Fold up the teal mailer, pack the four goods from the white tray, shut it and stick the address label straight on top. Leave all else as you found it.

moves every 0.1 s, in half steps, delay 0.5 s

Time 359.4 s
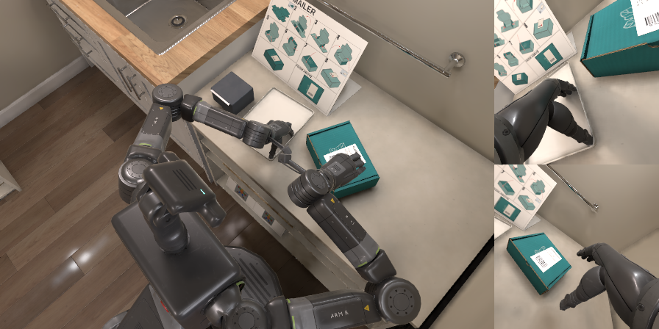C562 R539741366518597516572476565096t515488623i521605625m504606625r487607622l472601604e557726282 L502793421500600500439500420096t515512623i521394624m504393625r487393621l472396602e414740433

hold
L498496504
L497492514
L497482520
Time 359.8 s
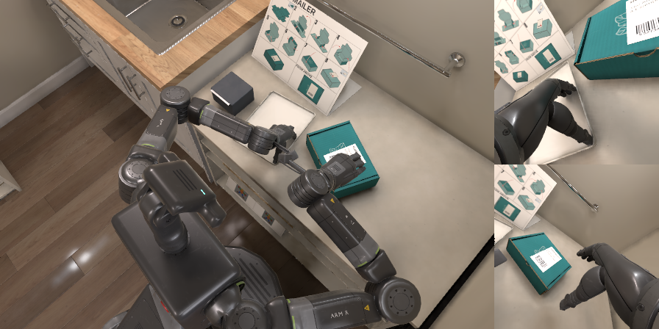C562 R539741366518597516572476565096t515488623i521605625m504606625r487607622l472601604e557726282 L504793417500600500443500418096t515512623i521394624m504393625r487393621l472396602e419741432

L497472518
L495454514502502498500m499500499e488472508
L490428510504508496500e480460511
L483408515506512494500e467454513
L471406523506514494500t499500500m500499500e450456512
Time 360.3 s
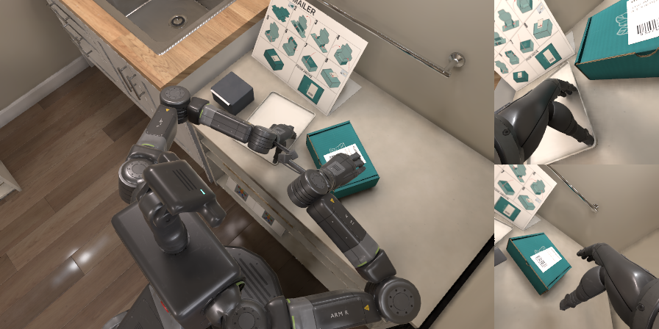C562 R539741366518597516572476565096t515488623i521605625m504606625r487607622l472601604e557726282 L504792418500600500443500418096t515512623i521394624m505394626r487393621l472396602e418741432

L461412536506514496500e436458511
L454418544506514496500e426460505
L446426548506514494500e414462500
L442432552506514494500
